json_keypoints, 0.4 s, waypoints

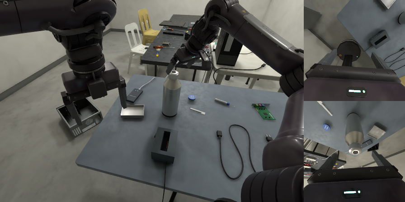R 586 -471 311, 50 0 -87, 0 100 0, 110. L 437 -81 357, 0 0 -100, 0 -100 0, 110. Camera 128 -47 633, 65 -39 -65, -52 -85 0
{"right": {"points": [526.3, -471.1, 414.7, 585.9, -535.6, 310.3, 585.8, -405.6, 310.9]}, "left": {"points": [436.6, -80.8, 477.4, 436.7, -145.7, 357.4, 436.7, -15.7, 357.5]}}

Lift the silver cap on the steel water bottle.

{"right": {"points": [547.5, -452.3, 412.8, 583.8, -512.4, 303.4, 607.3, -415.2, 303.5]}, "left": {"points": [432.8, -109.9, 422.6, 445.0, -196.9, 318.2, 481.8, -73.5, 300.6]}}
